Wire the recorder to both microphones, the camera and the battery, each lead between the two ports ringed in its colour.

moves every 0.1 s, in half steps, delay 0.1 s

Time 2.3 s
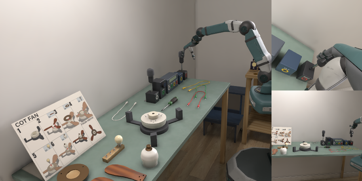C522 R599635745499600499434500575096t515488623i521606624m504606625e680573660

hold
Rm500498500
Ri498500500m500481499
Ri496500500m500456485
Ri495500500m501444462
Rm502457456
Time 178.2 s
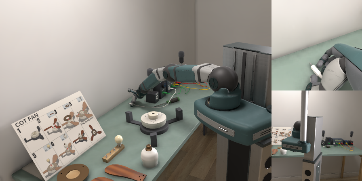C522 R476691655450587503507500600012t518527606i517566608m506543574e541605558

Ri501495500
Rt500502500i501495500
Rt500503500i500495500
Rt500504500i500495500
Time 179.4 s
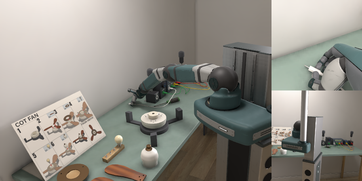C522 R476691655450587503507500600000t518535605i519556607m506543571e541605558

R500488500m500500497
R500480500m500500497
R500472500
R500466500m500500497
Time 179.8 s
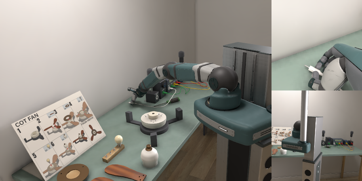C522 R476688655450587504507500600000t518535605i519556607m507544567e541602558

R500464500
R499468498
R499472498m500501498
R500482500
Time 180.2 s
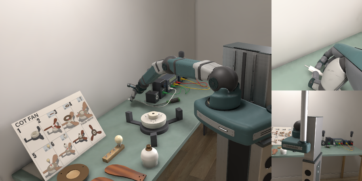C522 R476682655450587504507500600000t518535605i519556607m507544565e541594558

hold
hold
hold
R496496485500498500500
R493492468500496500500
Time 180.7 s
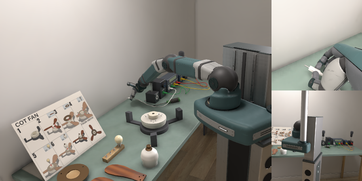C522 R476680655450587503507500600000t518535605i519556607m507545563e541592558

R495482444499494498500
R499472423497494500500
R514460412494496499500i501494496
R530452410493500498500t501505497i502492495
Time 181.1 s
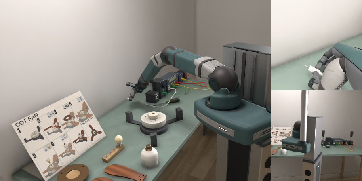C522 R475677644450587502504500600000t518535605i519556607m507545563e539578556

R547448419492502499500t501507496i502491494
R560448430489506498500t501509495i502489493
R573450444485510496500t501510495i502488492
R583454457485514496500t502512494i502486491
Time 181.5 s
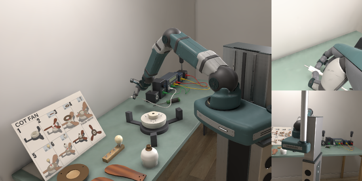C522 R484666627451587498506506600000t518535605i520556607m507545563e543555549

R592460473482518496500t502512493m500501499
R599468488480522497500t502515492i502484490
R603480507480526497500
R603492523479528496500
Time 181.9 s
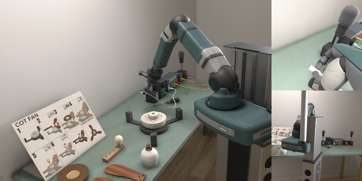C522 R503657620452587494519517597000t518535605i519555607m507545563e552541544

R599506541479528496500t502514493i503486491
R590520552480526497500i503485490
R578536564483524498500i503486491
R564550572484522499500t502511494i503488492
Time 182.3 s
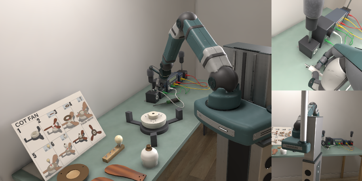C522 R523658627452587491538530588000t518535606i519555608m507545562e561541548

R548564574487518500500t501510496i502489494
R535574569490514500500t502511494i503488492
R519572556494508499500t502513493i503486491
R507564540497504500500t502515492i502485489
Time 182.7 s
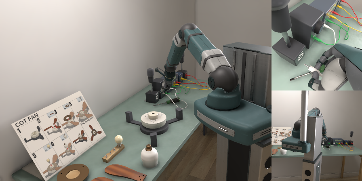C522 R534671642451586488549539578000t518535606i520555608m507545562e564557559

R500548523t502516492
R498534511t502514493i503486491
R499516506t501510495i502489493
Rt501506497i501492495
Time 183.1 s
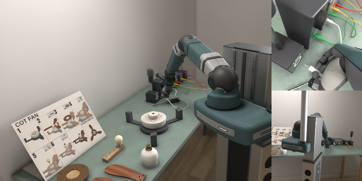C522 R534682648451586488551540576000t518535606i519555608m507545562e564570564

R500498500
hold
hold
hold
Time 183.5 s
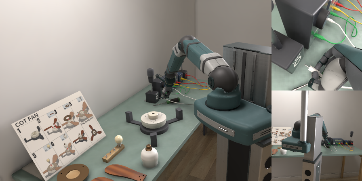C522 R534683648451586488551539577000t518535606i519555608m507545562e564571564

hold
R495502504
R488502507
R484502509500498500500
R484502509
R487500510500498500500
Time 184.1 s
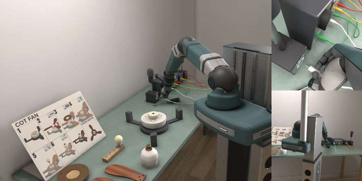C522 R532683650451586488550540577000t518535606i519555608m507545562e563573564

R488498511
R492500509
R492500506
R494500505t501508497
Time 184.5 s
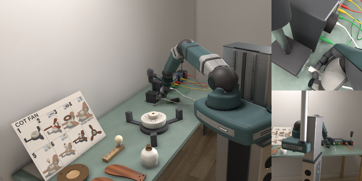C522 R530683652451586487549540577001t518535606i519555608m507545562e562575565

Rt502509496i502490493
R497498502t502511495i502488492
Rt503513494i503487491
Rt503514493i501485489
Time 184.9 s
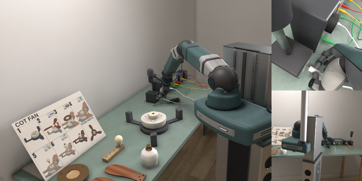C522 R529684652451586487550540577001t517535606i522555608m507545562e562576565

R497498500502498499500t503516492i501484488
hold
hold
R498498501
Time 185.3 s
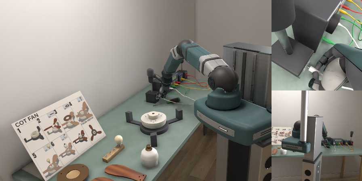C522 R529683652451586487549539578000t517535606i519555608m507545562e561576565

Rt504517490i504483487
R495496504500500500500t504523486i505478482
R492494506t504523485i505478481
R489494508t505525484i506477481
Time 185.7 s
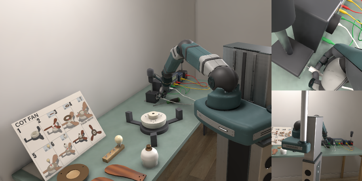C522 R529683652451586487549539578000t517535606i519555608m507545562e561576565

R487494510t505524484
hold
R492496506502498499500
hold
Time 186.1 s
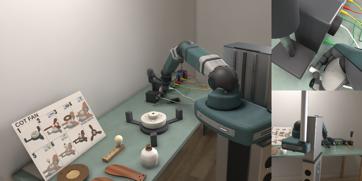C522 R528683653451586487549540577000t516536606i519555609m507545562e561577565

hold
hold
hold
hold
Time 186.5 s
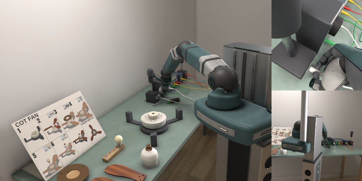C522 R528683653451586487548540578000t516536606i519555609m507545562e561577565

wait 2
R494498505
hold
R490498507
R487498510
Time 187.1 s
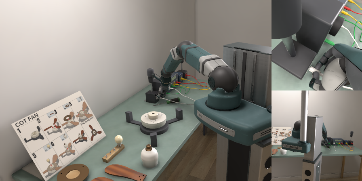C522 R528683653451586486548540578000t516536606i519555609m507545562e561578565

R484498509
R483498510503498500500
R483496510t505524483
R482496509500498500500
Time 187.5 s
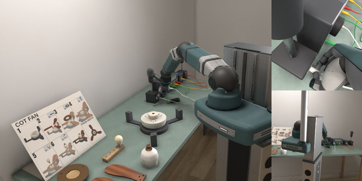C522 R527683653451586487548540578000t516536606i519555609m507545562e561578565

R482496509500498500500
hold
R483496508
hold
R485496506
R492498503
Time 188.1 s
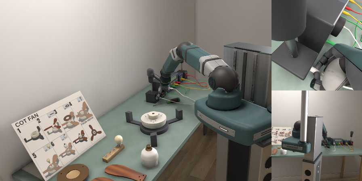C522 R527683653451586486548540578000t514536606i518556609m507545562e560579565

R502500499502500499500
R503500498
R506500498
hold
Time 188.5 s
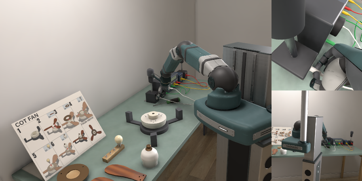C522 R527683653451586487549540578000t516536606i518555609m507545562e560577565

hold
R498500501500500500500t505523484i506477481
R497500502t503517490i504482488
Rt501506497i501493497
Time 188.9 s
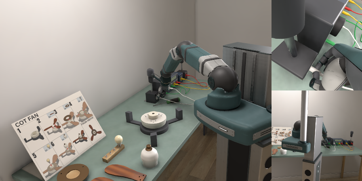C522 R527683653451586487548539578000t516536606i519555609m507545562e561578565

R501498502t500499500i500501500
R506490501t500497500i499503500
R512480499500502500500t501500500i500501500
R525466496500504500500t500498500i500502500
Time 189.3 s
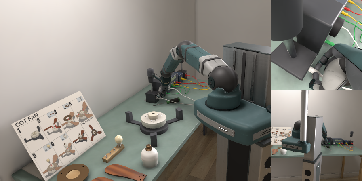C522 R528682654451586487548539578002t516534607i518556609m507545562e561577565

R536456491500506500500t500490500i499512499m500499504
R545448476500506500500t500492500m500499506
R549444465500506500500
R537454467500504500500t501499500m500500506
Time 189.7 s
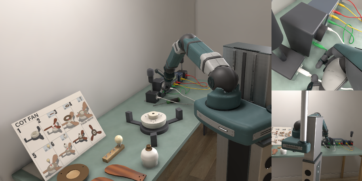C522 R535673651450586489551539576013t516527607i518565608m507544566e565566563

R523472477m500500505
R510490490497502500500m500499505
hold
R500498500
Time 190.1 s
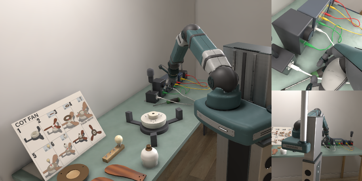C522 R540667646450586490553539575016t517526607i517569608m507544572e567556559

Rm500500501
hold
hold
R496498495503490498500
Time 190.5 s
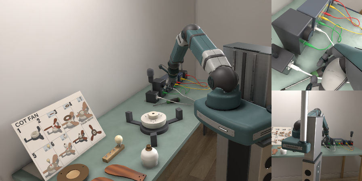C522 R540666646450586490554540575015t517526607i517569608m507543574e567556559

R493494488507478492500
R488492481513462488500
R485490476518450481500
R482494476520440477500
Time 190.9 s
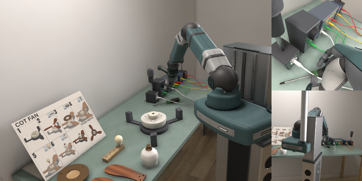C522 R539666643459590487539531587015t517526607i517569608m507543574e567554558

R476496478521438474500
R473500481522436473500
R472502483524436472500
R475508487525438471500
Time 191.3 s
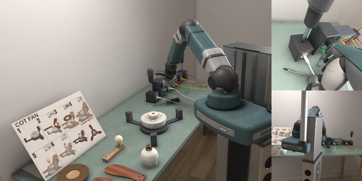C522 R535665639484598489499511599015t517526607i517569608m507543574e564550555

R473510491526438468500
R471514492526440468500
R471518495526442468500
R473524498527444467500
